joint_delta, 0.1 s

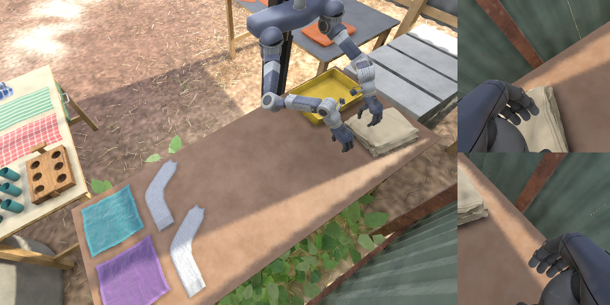R joints 30 70 -50 63 55 -75 1, 671 -198 943, -2 7 -100, 95 31 0, 49, tips 15 15 124, 21 79 125, 4 78 126, -12 79 122, -27 81 109. L joints 3 67 -51 69 25 -86 50, 637 3 943, 2 -8 -100, -100 -7 -1, 48, tips 15 -15 124, 21 -78 126, 4 -79 125, -13 -79 122, -27 -81 109. Torso joints 521. Base. Camera 1016 -938 1959, -50 21 -84, 50 86 -9

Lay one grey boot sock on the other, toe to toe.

R501500500500501500499501t500500500i500500500m500501500r500501500l500500500 L499500500499500500501500t500500500i500500500r500500500l500500500 B494476503
